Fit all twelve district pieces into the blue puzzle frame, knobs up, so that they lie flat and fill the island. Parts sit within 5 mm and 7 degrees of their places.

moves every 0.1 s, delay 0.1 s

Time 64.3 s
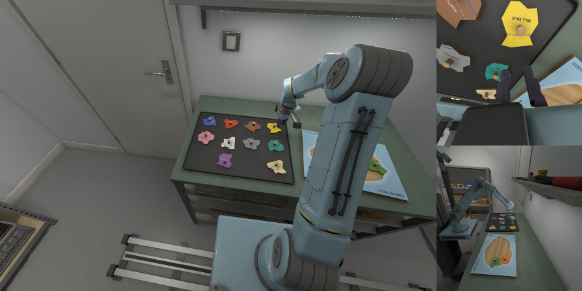C552 R568640393501600501587499549023e565541326

R448501516500495501500
R449500515500494500500
R449500515500494500500
R450501516500495500500
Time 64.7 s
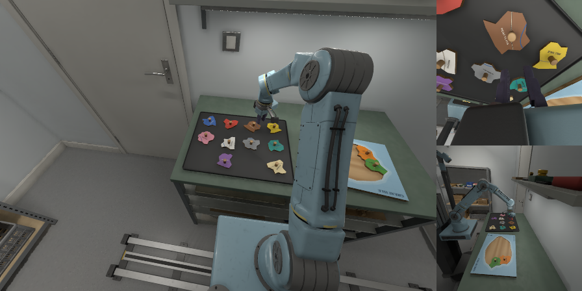C552 R545640400500600500582499557023e554544331

R450502516500495500500
R451503515501495500500
R456505513501496500500
R464507511500497500500
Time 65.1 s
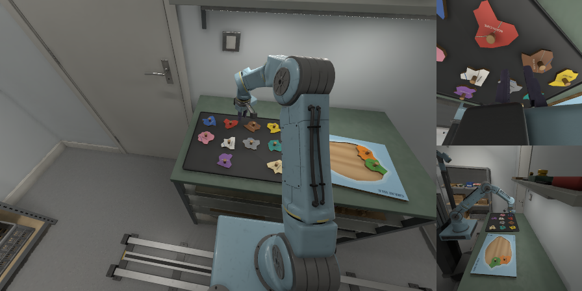C552 R523641407501600501578499563023e543550337

R474510509500498500500
R483512505500498500500
R491508503
hold
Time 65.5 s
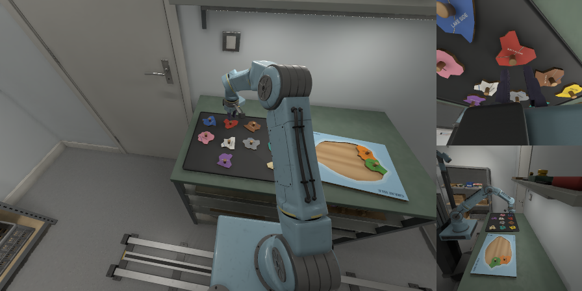C552 R513646410501600501576499565023e536556341

R500500500
hold
R500501500
R501507500
R501514500
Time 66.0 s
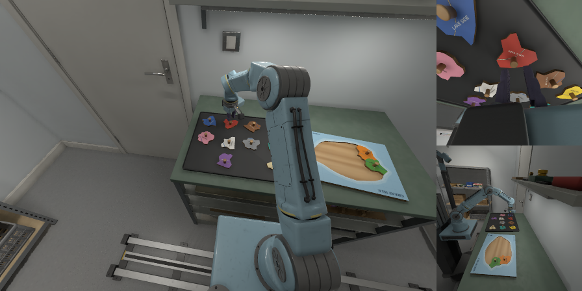C552 R513646410501600501576499565023e535557342

R501517500
R501516500
R501512500
R501508501
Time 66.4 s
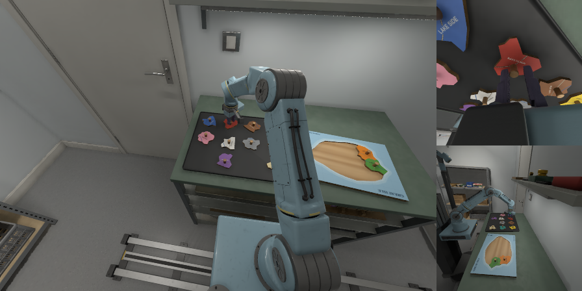C552 R513653410501600501576499565023e535560344

hold
hold
R500500500500500500478
hold
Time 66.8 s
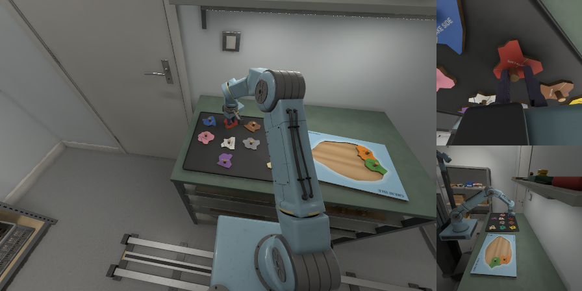C552 R513655410501600501576499565022e535561344

hold
hold
hold
hold
R501490500
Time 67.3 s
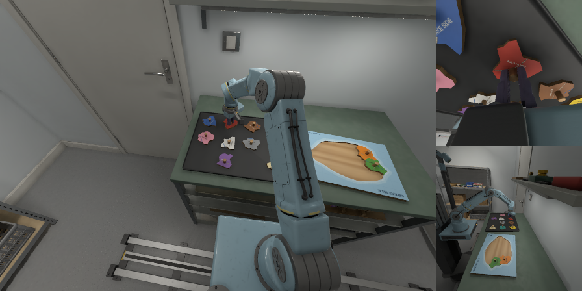C552 R513655410501600501576499565013e535561344

R503480498
R512471493500501500500
R523469488500502500500
R535474482500503500500
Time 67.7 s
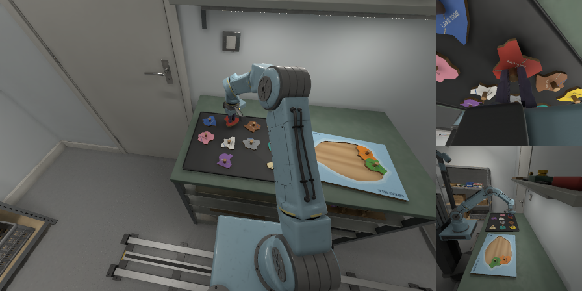C552 R515647409501600501576499565013e537556341

R542483478500504500500
R547491476499504500500
R548496475499504500500
R547499475500504500500
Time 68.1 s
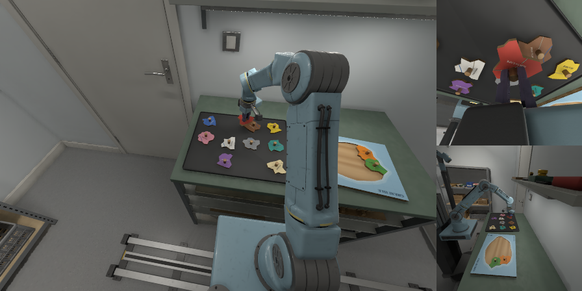C552 R533639400501600501580499561013e547545332

R547499475500503500500
R548499475500503500500
R547500476500504500500
R547500475500504500500
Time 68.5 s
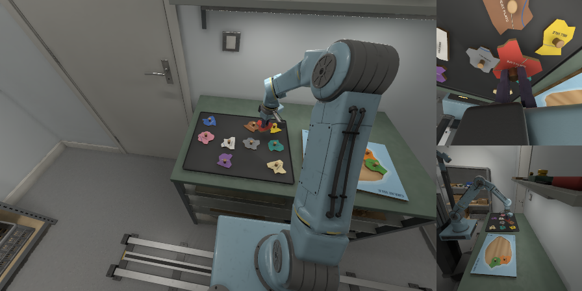C552 R551639390500600501582499557013e557538324

R548500475499504500500
R548500475499504500500
R547500475500504500500
R547499476500504500500
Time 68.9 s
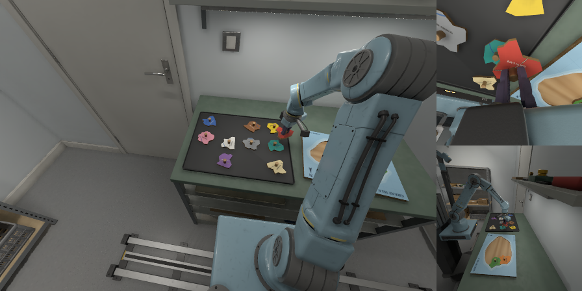C552 R575639378500600500586500551013e567534317

R547500475500504499500
R548501475500504499500
R547500475500504500500
R548499476500504500500
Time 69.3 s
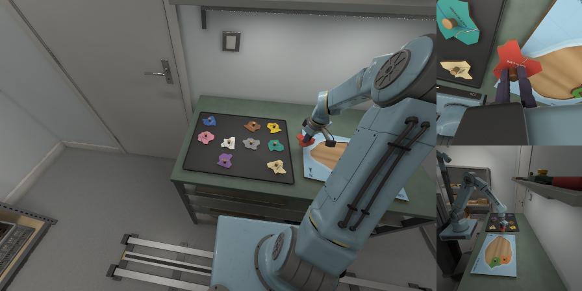C552 R596639367501600500589499546013e575533310

R547499476500504500500
R547500476500504500500
R548500475500504500500
R547500475500504500500
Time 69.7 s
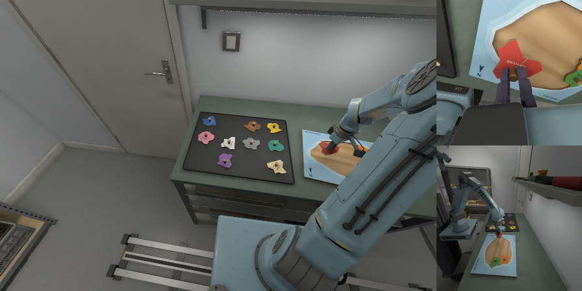C552 R617639356501600500592499540013e585533304

R547501476500504500500
R547502476500504499500e525508487
R547503476500503499500e525509488
R545506476500503500500
